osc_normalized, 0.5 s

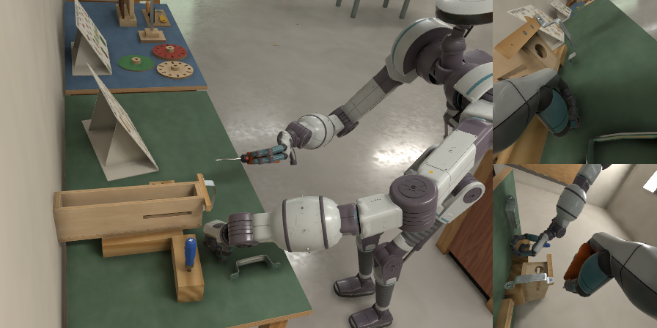R 726 31 999, 98 15 -14, -6 85 52, 35, tips 27 30 154, 30 87 155, 5 85 154. L 880 264 803, 0 -1 -100, -44 90 -1, 0, tips 25 -48 133, 28 -65 136, 9 -55 80. Base. Camera 1146 1197 1888, -26 -76 -60, -97 23 13

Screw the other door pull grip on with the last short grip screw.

[0.000, 0.000, 0.000, 0.000, 0.000, 0.000, 0.66, 0.000, 0.000, 0.000, 0.000, 0.000, 0.000, 0.000, 0.000, 0.000, 0.002, 0.000, -0.030, 0.000, 0.000, 0.000, 1.00, 0.000, 0.000, 0.000, 0.000, 0.000, 0.000, 0.000, 0.000, 0.000, 0.000, 0.000, 0.000]
